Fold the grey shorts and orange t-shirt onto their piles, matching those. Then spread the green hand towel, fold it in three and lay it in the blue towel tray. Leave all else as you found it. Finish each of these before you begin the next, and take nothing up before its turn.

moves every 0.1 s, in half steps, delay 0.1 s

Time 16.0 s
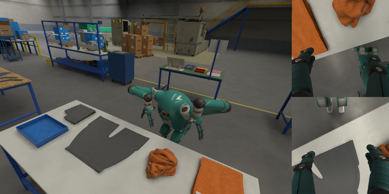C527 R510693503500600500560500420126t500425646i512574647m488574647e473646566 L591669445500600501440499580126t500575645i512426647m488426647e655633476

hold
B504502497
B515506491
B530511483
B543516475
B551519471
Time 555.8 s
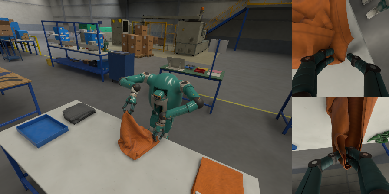C527 R467661481470571436587493451000t500496641i512506644m488506644e447632582 L537726485489599494588512546032t500525646i512477646m488476646e611637495

L500506500
L500506500
L500506500
L500506500
hold
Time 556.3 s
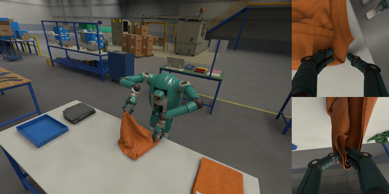C527 R467661481470571436587493451000t500496641i512506644m488506644e447632582 L537727485489599494588512546032t500525646i512477646m488476646e611638495

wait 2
Lt500501500
hold
L500504500
L500506500
L500506500499500503500t500499500i500501500m500501500
Lt500492498i500506499m500506499
L500506500499502503500t500484495i500512497m500512497
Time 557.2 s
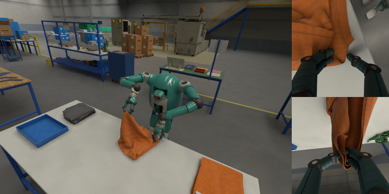C527 R467661481470571436587493451000t500496641i512506644m488506644e447632582 L537728485489599494588513546031t500525645i512477646m488476646e611639495

Lt500476490i500519493m500519493
L500500500498500504500t500478490i500518493m500519493
L500500500t500481491i500517494m500518493
L502502499499500503500t500488495m500513496
L500504500499500503500t500490496m500509497
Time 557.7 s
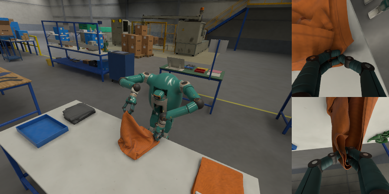C527 R467661481470571436587493451000t500496641i512506644m488506644e447632582 L537728485487599493588515545000t500502637i512493642m488496640e613639495

L500504500t500489495i500513495m500509497
L500504500499500503500t500490496m500508498
Lt500487493i500516493m500511496
L501506502499500503500t500486492m500511495
Lt500484491i500518492m500513495
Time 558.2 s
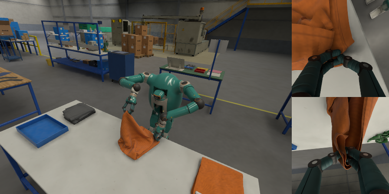C527 R467661481470571436587493451000t500496641i512506644m488506644e447632582 L537728485484598492588518545000t500502639i512493644m488497642e614639495

L503506501498500501500i500518491m500513494
hold
Lt500482489i500519490m500514493
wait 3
Lm500515493
hold
hold
L503506501t500482488i500520489
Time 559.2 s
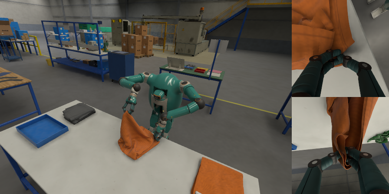C527 R467661481470571436587493451000t500496641i512506644m488506644e447632582 L537728485483598491588519544000t500501641i512494645m488498643e614639495

L503504501
L502498503
L502488503501498502500
L503480505t500482488
L503482505500500500500
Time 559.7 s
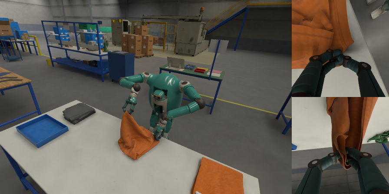C527 R467661481470571436587493451000t500496641i512506644m488506644e447632582 L538726486482598491587520545000t500500640i512494645m488501642e616638496

hold
L498498501
Lm500512493
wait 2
R503500501 L502500503500498500500
R507500500501498502500 L505500509
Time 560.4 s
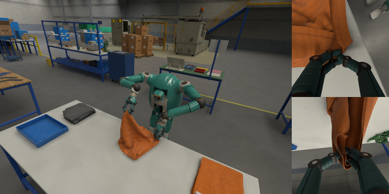C527 R467661481470571436587493451000t500496641i512506644m488506644e447632582 L538725486483598491587519545000t500500640i512494645m488501642e616637496

R512498500 L510500513500496500500
R515498498500498500500 L512502516500494500500
R518498498500498500500 L512502519498492501500
R519498500500496500500 L514502522498492501500
R519498500500496500500 L514500522501492502500
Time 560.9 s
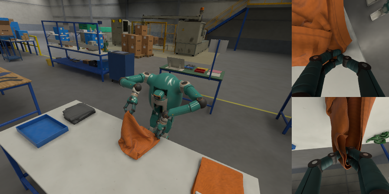C527 R471661481471571436588494453000t500496641i512506644m488506644e449631580 L540725490483598490585520549000t500500640i512494645m488501642e619637496

R518498498500496500500 L514502522501492502500
R518498498 L514502522500492500500
R519500500500498500500 L514502522500492500500
R519500500500496500500 L514500522500492500500
R519498500 L514500522498492501500
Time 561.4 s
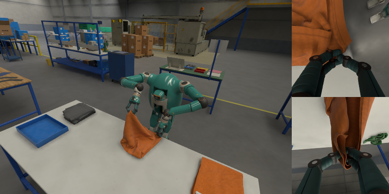C527 R476660481472571435589494455000t500496641i512506644m488506644e450631579 L544725497483598488580521556000t500500640i512494645m488501642e622637497

R518498498500498500500 L514500522498492501500t500483489e508496502
R518500498 L515502524500492500500i500519490m500513493e507496500
R516500499500498500500 L512502523501492502500e508500502
R517500501 L512502523499492503500t500483489e508502502
R519496500500498500500 L514500522498492501500
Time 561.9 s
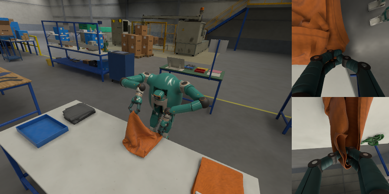C527 R481660480474571435590494457000t500496641i512506644m488506644e452631577 L548726503482597486576522561000t500499640i512496645m488500642e625637497

R519502500 L515502524500494500500i500519489
R514500501500498500500 L513500520498494501500m500514492
R512500500 L511502517498494501500t500482488
R509500499 L508502514500494500500
R507498500 L506500510
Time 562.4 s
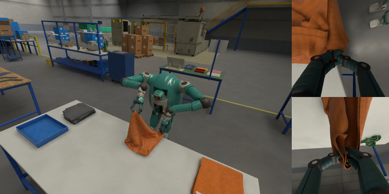C527 R485660480475571434591494459000t500496641i512506644m488506644e454631576 L551726508482597484571524566000t500499640i512496645m488500642e626638497

R504498500500498500500 L504500507i500520489
L501502502500500500500
R500500500500500500500i500482491
L500500500
hold
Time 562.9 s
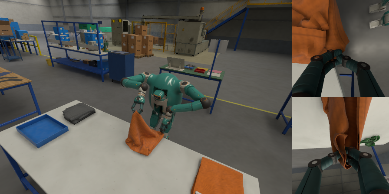C527 R486660480475571434591494459000t500496641i512506644m488506644e454631576 L552726509482597484571524566000t500499640i512496645m488500642e627638498

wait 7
R503500501 L503500501
R507500503 L508502502
R510500505 L514502501
R513500506 L519502500500502500500
R516500507 L522502498
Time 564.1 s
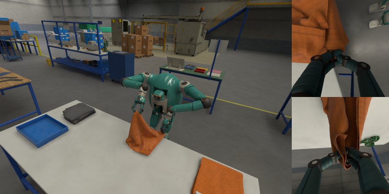C527 R488660481475571434591494459000t500496641i512506644m488506644e454631575 L554726509482597484571524566000t500499640i512496645m488500642e629638498

R519500507 L522502498500502500500
R519500507 L525500499500502500500
R517500508 L525502499500502500500
R516500507500502500500 L523502500500502500500
R515500505 L519502500500502500500
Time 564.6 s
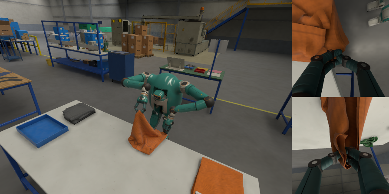C527 R493660483475571434591494459000t500496641i512506644m488506644e456631574 L561727509482597484572524565000t500499640i512496645m488500642e636637500

R512500504 L515500498
R508500505 L511500498
hold
hold
hold
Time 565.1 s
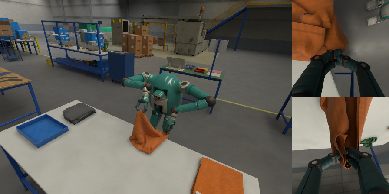C527 R494660484474571434591494458000t500496641i512506644m488506644e456630574 L563727509482597484572524565000t500499640i512496645m488500642e638636501

hold
L500500500
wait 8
R497500499 L498500501
R494500499 L496500500 B499502500
R491500501 L490500499 B498504500
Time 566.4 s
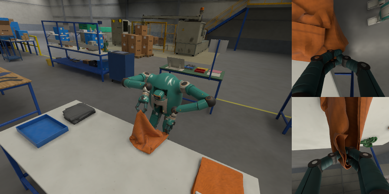C527 R494660484475571434591494458000t500496641i512506644m488506644e456631574 L563727509482597484573524565000t500499640i512496645m488500642e638636501

R488498500 L488500500 B497506500
R486498499 L486500499 B496507500
R481500500 L481500500 B495508500
R478500502 L477500500500502500500 B494509501
R475500501 L474500500 B493510501
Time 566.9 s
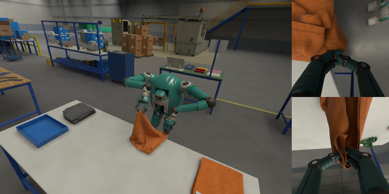C527 R494660484475571434591494458000t500496641i512506644m488506644e458631576 L563727508482597484573524564000t500499640i512496645m488500642e638638499

R474500500e485494514 L474500500 B493511500
R471500499 L472500501 B492512500
R469498500 L469500500e469502491 B492513501
R468500501 L468500501e466502490 B492513501
R468500501 L467500499e467504492 B492513500
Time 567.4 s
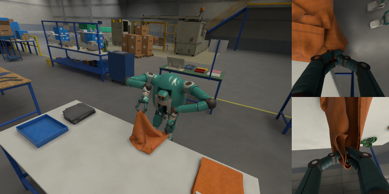C527 R494660484475571434591494459000t500496641i512506644m488506644e462630579 L563727508482597484573524564000t500499640i512496645m488500642e638639497

R465500500 L467500499 B491514500
R467496499498500501500 L467498499 B491514501
R468500501 L468500501 B491513501
R468500501 L468500501 B492513501
R468500501 L468500501 B492513500
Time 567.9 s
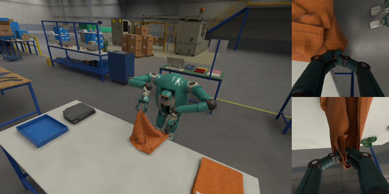C527 R494660484475570434591494459000t500496641i512506644m488506644e467631583 L563727509482597484573524564000t500499640i512496645m488500642e639641496

R471500499 L471500499 B493512500
R474500500 L474500500 B493511500
R475500501 L475500501 B493510501
R477500500 L479500501 B494509501
R481498500500502500500 L482498501 B495507500
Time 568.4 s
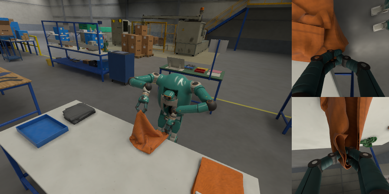C527 R494660484475571434591494459000t500496641i512506644m488506644e472631586 L563727509482597484573524564000t500499640i512496645m488500642e639642496

R484500500 L485500498 B496506500
R488502500 L487500498 B497505500
R493500500 L491500501 B498504500
R496500500 L496500500
hold
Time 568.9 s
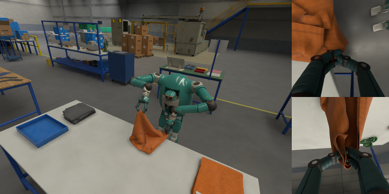C527 R494660484474571434591494458000t500496641i512506644m488506644e474632587 L563727509482597484573524564000t500499640i512496645m488500642e640643496

hold
hold
hold
hold
hold
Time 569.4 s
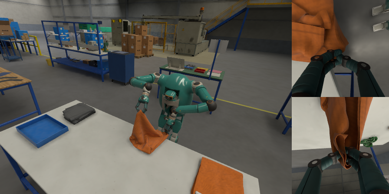C527 R494660484474571434591494458000t500496641i512506644m488506644e474632587 L563727509482597484573524564000t500499640i512496645m488500642e639643496

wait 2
Lt500483489i500519489m500514493
Lt500491495i500512494m500506497
Lt500507502i500498499m500493502
Lt500517505i500489501m500485503
Lt500519505i500488501m500486503
Lt500514504
hold
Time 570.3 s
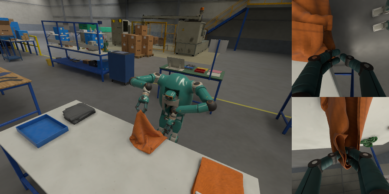C527 R494660484474571434591494458000t500496641i512506644m488506644e474632587 L563727509482597484573524564010t500514645i512487646m488488646e640643496

Li500499501
Lt500506500i500495500m500494500
Lt500508500i500493500m500492500
hold
hold
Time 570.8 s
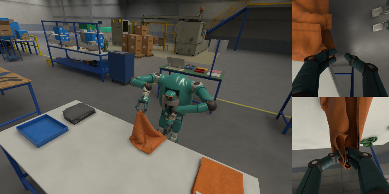C527 R494660484474571434591494458000t500496641i512506644m488506644e474632587 L563727509482597484573524564025t500522645i512480646m488480646e639643496

hold
hold
L500498500
R498498497 L502490499499498503500
R496494493 L503478498497496507500
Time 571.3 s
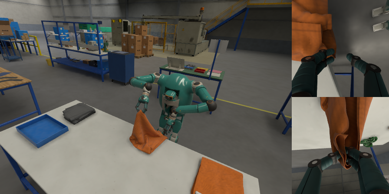C527 R494660484474571434591494458000t500496641i512506644m488506644e474632587 L563727509482597484573524564030t500524645i512477646m488477646e640642496

R497490490502498499500 L507466496495492508500
R494488487 L507460496495490510500
R493488485502500499500 L505462497495490515500
R492488484502500499500 L503466498496488516500i500499500m500499500
R491486485502500499500 L502472499497484518500
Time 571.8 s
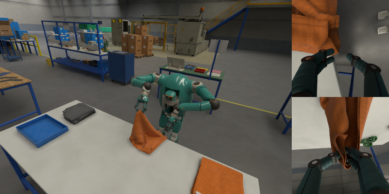C527 R493657481475572435591494459000t500496641i512506644m488506644e476630585 L564717508473594478564534568030t500524645i512477646m488477646e647639496

R491486485502500499500 L499474498496482521500t500501500i500498500
R491488485502502499500 L499478498497482523500m500499500
R491488485502502499500 L498480497497484523500t500502500m500499500
R492488486502502499500 L495482496497484523500i500499500m500499500
R492488486502502499500 L493482497496482524500i500499500m500498500e516508504
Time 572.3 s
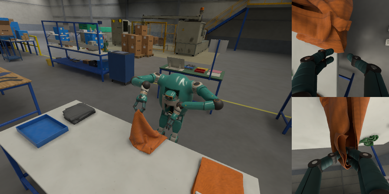C527 R490654477475573437590494458000t500496641i512506644m488506645e479628581 L564711507460586470544547576033t500526645i512475646m488475646e655641498

R489488486502502499500 L492484498497482523500t500501500i500499500m500499500e514512503
R489488486503500501500 L491484496497482523500t500501500i500498500m500498500e511518503
R492490486503500501500 L491488496497482523500m500499500
R490490487502502499500 L488490496497484523500t500502500m500499500
R490488487502502499500 L485490498497484523500m500499500
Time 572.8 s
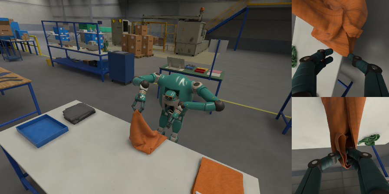C527 R487651473475575439590495457000t500496641i512506644m488506645e483626578 L561706506448575460520556580037t500527645i512473647m488474647e657646498

R490490487 L483492499496482521500i500499500
R491492489502500499500 L483496499496484521500m500499500
R490492492502502499500 L483498499497486518500
R493494492 L486500499497488514500
R497496495 L490500499499492510500
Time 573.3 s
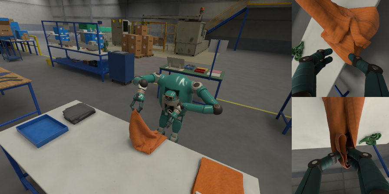C527 R485649470475576440589494455000t500496641i512506644m488506645e486624575 L556704505441564450497560580039t500529645i512473647m488473647e655655499

R498498497
hold
hold
R498500501502500499500
hold
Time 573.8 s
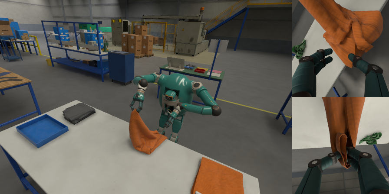C527 R484648469475576440589494455000t500496641i512506644m488506645e487624575 L555705505441562448493560580039t500529645i512473647m488473647e654656500

R500500500
hold
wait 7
R503500501
R504500500 B501498500
R508500498 B502496500
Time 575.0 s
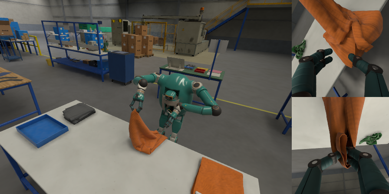C527 R485648470475577441589494455000t500496641i512506644m488506645e487624575 L555705505441562448493560580039t500529645i512473647m488473647e654656500

R511500498 B502493500
R513500499 B502492501
R518498499 L498500501 B503490501
R523498495 B504489500
R525500494 B505488500
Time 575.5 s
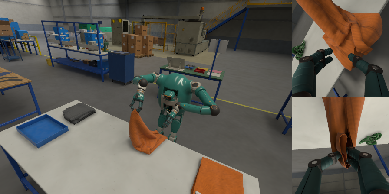C527 R485648470475577441589494456000t500496641i512506644m488506645e484623575 L551705506441562448493560580039t500529645i512473647m488473647e650656501

R525502494 B505487501
R527500495 B505485501
R530498496 B505485501
R527498495 B505485501
R529500494 B505485501
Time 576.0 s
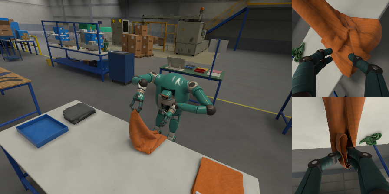C527 R484648470475577441590494456000t500496641i512506644m488506645e479623574 L543705507441562448493560580039t500529645i512473647m488473647e642657503

R529500494 B505485500
R526500496 B505486500
R526500496 B504487501
R525500494 B504489501
R521500497 B504490500
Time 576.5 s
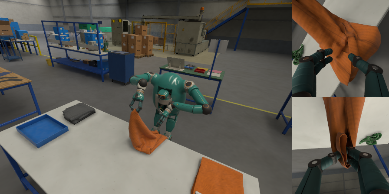C527 R484648470476577441590494456000t500496641i512506644m488506645e476623573 L535705509441562448493560580039t500529645i512473647m488473647e634657504

R517500497500502500500 B503491500
R514500496 B502493501
R511498498 B502495501
R509498499 B501497500
hold
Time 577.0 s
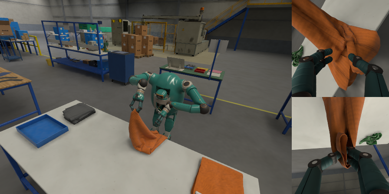C527 R484648470475577441589494455000t500496641i512506644m488506645e474623572 L532705510441562448493560580039t500529645i512473647m488473647e631657505

hold
hold
hold
hold
hold
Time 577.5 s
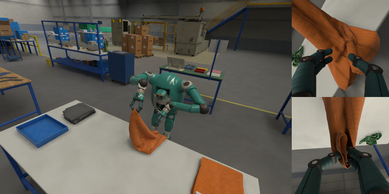C527 R484648470475577441589494455000t500496641i512506644m488506645e474623572 L531705510441562448493560580039t500529645i512473647m488473647e631657505

hold
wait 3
L498498501495502496500t500501500i500499500m500499500
L497494502490502492500
R500498500 L493492504487504487500
L493490504483504482500t500502500i500498500m500498500
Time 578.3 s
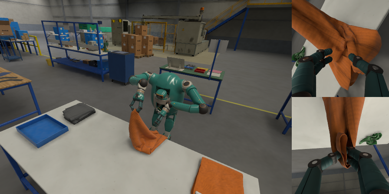C527 R484648470475577441589494455000t500496641i512506644m488506645e474623572 L531704510444562445498565576041t500529645i512472647m488472647e627656504

R502498499 L491490505479506480500
R502498499 L490488506475506478500t500502500i500498500m500498500
L490488506474506476500e442484493
R500498500 L490488506476506475500t500502500i500498500m500498500
R500498500 L490490506477506477500
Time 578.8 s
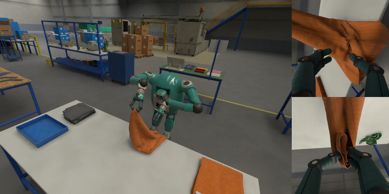C527 R484648470475577441589494455000t500496641i512506644m488506645e475622572 L529700511453559435517579559045t500532645i512470647m488470647e613653503

R500498500 L490492506477506477500i500498500m500498500
L491494505474508476500
R500496500 L490494506474508476500t500502500i500498500m500498500
L490498506477506477500e446488507
L489500504477506477500t500501500
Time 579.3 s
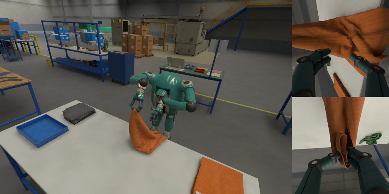C527 R484647470475577441589494455000t500496641i512506644m488506645e475622572 L526699512461553424539584538049t500534645i512467647m488467647e599651504

L489500504481504472500
R500498500498500501500 L487500505484502470500
L487500505488502468500
R500498500 L486500504488502468500
R500498500500498500500 L484500505488502468500e447482517
